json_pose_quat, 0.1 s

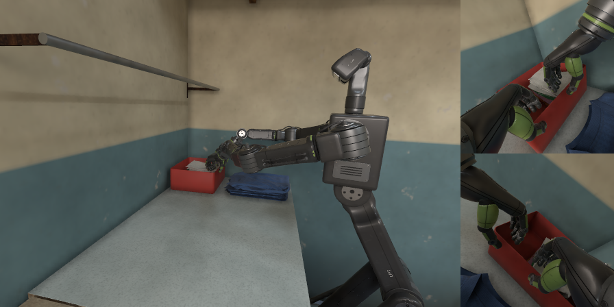R 670 -242 137, 5 13 -99, 88 46 10, 22, tips 15 28 124, 21 65 125, 4 65 126, -12 66 122, -28 68 110. L 652 -154 133, 14 -38 -92, -94 23 -24, 26, tips 15 -26 124, 21 -68 125, 4 -67 125, -12 -68 122, -27 -70 110. Base. Camera 105 960 487, 38 -90 -21, -92 -40 4
{"right": {"position": [0.670, -0.242, 0.137], "rotation": [0.011, -0.516, -0.854, -0.067], "gripper": 0.022, "thumb": [0.015, 0.028, 0.124], "index": [0.021, 0.065, 0.125], "middle": [0.004, 0.065, 0.126], "ring": [-0.012, 0.066, 0.122], "little": [-0.028, 0.068, 0.110]}, "left": {"position": [0.652, -0.154, 0.133], "rotation": [0.058, 0.588, -0.783, 0.196], "gripper": 0.026, "thumb": [0.015, -0.026, 0.124], "index": [0.021, -0.068, 0.125], "middle": [0.004, -0.067, 0.125], "ring": [-0.012, -0.068, 0.122], "little": [-0.027, -0.070, 0.110]}, "base": [0.000, 0.000, 0.000]}

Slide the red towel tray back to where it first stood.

{"right": {"position": [0.668, -0.242, 0.158], "rotation": [0.011, -0.517, -0.854, -0.066], "index": [0.021, 0.066, 0.125]}, "left": {"position": [0.649, -0.153, 0.155], "rotation": [0.059, 0.588, -0.782, 0.197], "gripper": 0.027}}
